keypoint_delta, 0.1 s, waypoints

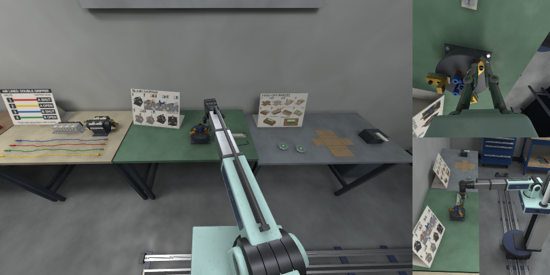R 23 711 734, 0 100 0, 25 0 -97, 13. Base. Head -1 47. Camera 821, 0 73 68, 100 0 0

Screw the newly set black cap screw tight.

R500500500482500488517500511 B500500500 E501500
